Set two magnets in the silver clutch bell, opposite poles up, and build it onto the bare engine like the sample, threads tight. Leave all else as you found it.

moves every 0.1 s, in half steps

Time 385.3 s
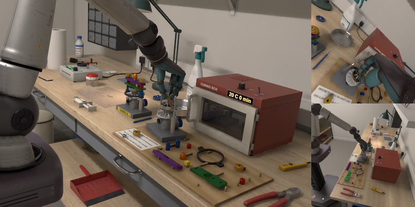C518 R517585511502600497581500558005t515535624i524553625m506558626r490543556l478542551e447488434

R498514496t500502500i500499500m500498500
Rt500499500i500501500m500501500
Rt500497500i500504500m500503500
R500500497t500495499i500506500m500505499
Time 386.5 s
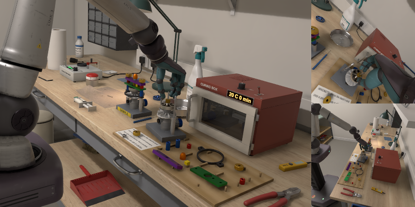C518 R517582510502600497581500558025t515527624i524567625m506566625r490541564l478540558e446488433

R559418443501500501500l501500501
R589440414
R613466392503498503500r500499501
R624480383
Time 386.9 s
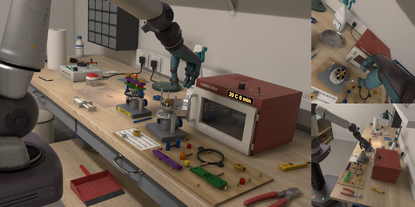C518 R529571500502600498581500558025t515527624i524567625m506566625r490541565l479539559e447487427

R628488379503498503500
R625490381
R614492390503498500500
R599494403503498500500
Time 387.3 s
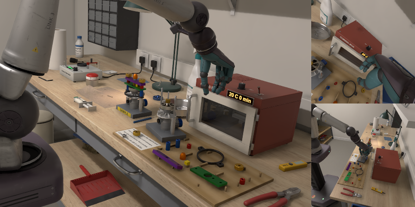C518 R549570482500600499581500559025t515527624i524567625m506566625r490540566l479539559e456489422

R575494425
R553496446
R530498468
hold
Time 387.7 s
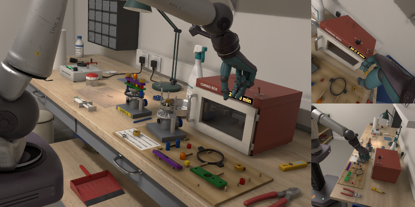C518 R560569472500600500580500559025t515527624i524567625m506566625r490540566l479539559e462491420

hold
R500498497
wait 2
Rt500499501i500502501
Rt500491502i499511503m499493496
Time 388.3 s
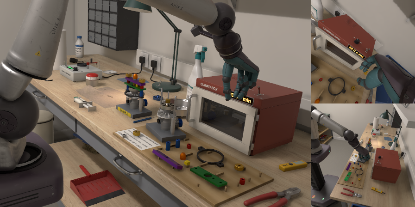C518 R560569471500600500580500559026t515526625i524569626m506566625r490540566l479539559e462491419

Rt499477502i496525502m499482478
Rt500468499i494532498m499480463
Rt500471497i493526496m498488460
Rm501495474
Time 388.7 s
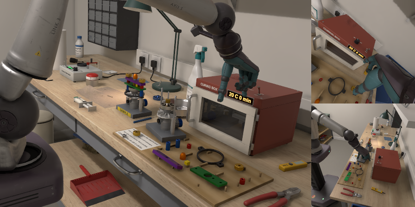C518 R560569471500600500580500559067t515492624i517604625m505544582r490540566l479539559e462491419

hold
Rm501500496
hold
Rm500500499
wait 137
Rt500510501i499495501
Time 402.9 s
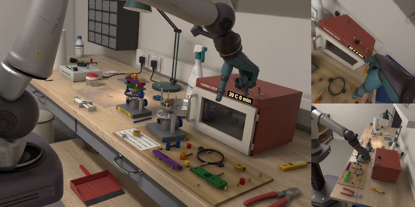C518 R560569471500600500580500559071t515488623i516604624m506544575r490540566l479539559e462491419

Rt500516501i499488501
Rt500514498i499488500
Rt500511493i500493498
Rt501512485i500491488
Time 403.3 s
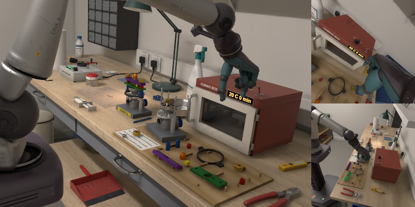C518 R560569471500600500580500559046t515506621i515590625m506544575r490540566l479539559e462491419

Rt501510485i501488482
Rt501511490i501490485
Rt501511495i502491493
Rt501511499i501490499
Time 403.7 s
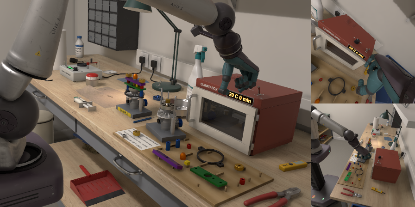C518 R560569471500600500580500559024t516521607i516575608m506544575r490540566l479539559e462491419

Rt501510500i501488500
Rt501506500i501493500
Ri501495500
Rt500498500i500499500
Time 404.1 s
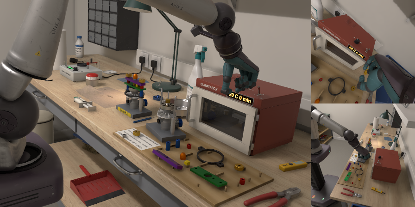C518 R560569471500600500580500559009t518530607i518565608m506544574r490540566l479539559e462491419

Rt499497499i500496499m500500499r500500499
Rt500502500i500498500m500499500r500500501
Rt500501499i500498499m500500499r500500501
Rt501504498i501496498m500500498r500500498l500500499
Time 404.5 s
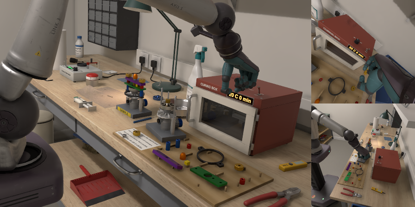C518 R560569471500600500580500559008t517530606i518562608m506543574r490540566l479539559e462491419

Rt500500499i500499500m500501500r500500499l500500501
R499502499t500503499i500497499m500501500r500500499l500500499
R497516500t500500501i500502501m500500502r500500501l500500501
R496536502i500502501
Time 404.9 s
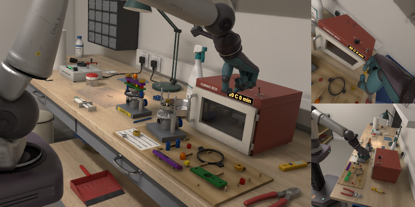C518 R560570471500600500580500559005t518532605i518560607m506544573r490540565l479539559e462491420

R494556503
R493570504t500500501
R492578506
R493582507
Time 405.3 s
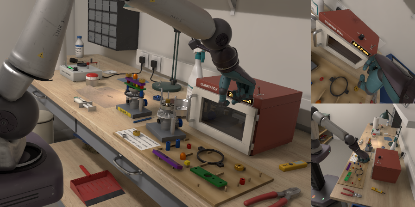C518 R560580472500600500580500559006t518532606i518562608m506543574r490540566l479539560e466492420

R493582507
R492584506500498500500
R493582504
R493584504
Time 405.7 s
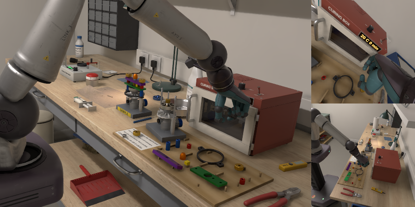C518 R559592473500600500580500560006t518532606i518562608m506543574r490540566l479539560e471495421

R493582504
R492582506
R493578504
R494570503
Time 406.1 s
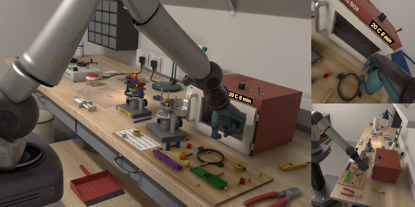C518 R558605474500600500580500560006t518532606i518562608m506543574r490540566l479539560e478499422

R496560502
R497550500
R497542500
R497532500t500505500i500495500
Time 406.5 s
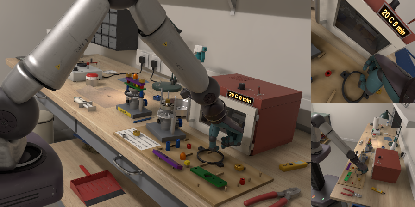C518 R558616475500600500580500560006t518532606i518562608m506543574r490540566l479539560e483503422

R497522500
Ri501495500
Ri501495500
Ri501495500
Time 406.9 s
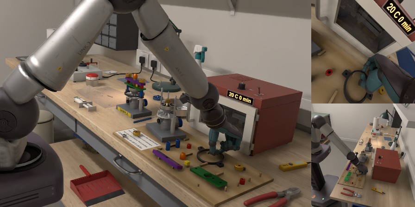C518 R558618475500600500580500560000t518537607i519556608m506543574r490540566l479539560e484504423

Rt500501500i500497500
Rt500502500i500501500
Rt500504500
Rt500504500
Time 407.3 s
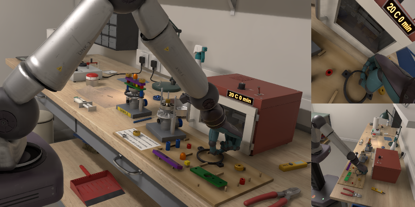C518 R558619475500600500580500560000t518539607i519556609m506543574r490540566l479539560e484504423

Rt500500499i500498499
Rt500502498i500495497m500500499r500500499l500500499
Rt501505496i501492495m500500497r500500497l500500497
R499496499t501507496i502492495l501500497
